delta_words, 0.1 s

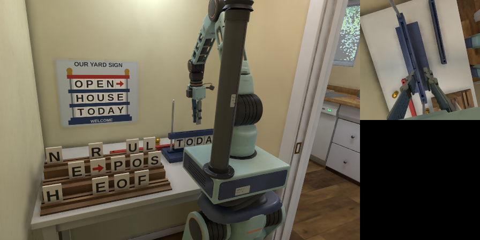R 110 359 1171, 10 99 4, 40 0 -92, 24. Base. Camera 572, 2 30 95, 100 -6 0

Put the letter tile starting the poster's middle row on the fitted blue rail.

R left 39 up 2 near 49 tipnear 1 tipleft 1 B500500500
